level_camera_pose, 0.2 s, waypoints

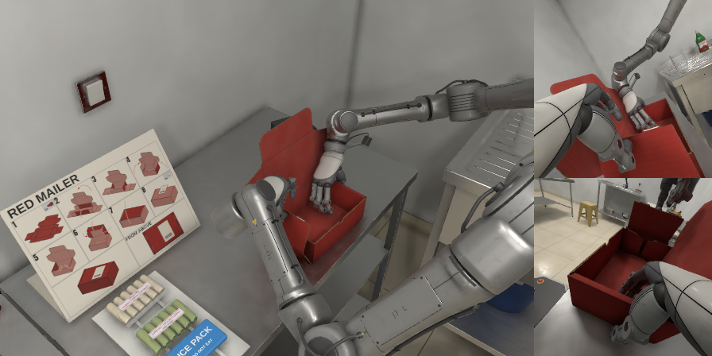R 206 977 1058, 24 95 -18, -66 3 -75, 55, tips 13 15 134, 25 86 135, 6 87 135, -11 87 131. L 60 842 898, 35 85 39, -35 50 -79, 23, tips 15 -24 122, 17 -79 124, 7 -47 80, -11 -43 71. Base. Camera 1001, 0 64 77, 100 -1 0
R552744515524595482434503425055t500500500i500500500m500500500r500500500 L515710475535585539465550421023t500500500i500500500m500500500r500500500 B500500500

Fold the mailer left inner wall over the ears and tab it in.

R552746515526595483435504424055r498505501 L521710482537583542466554423023i500499500r500500499
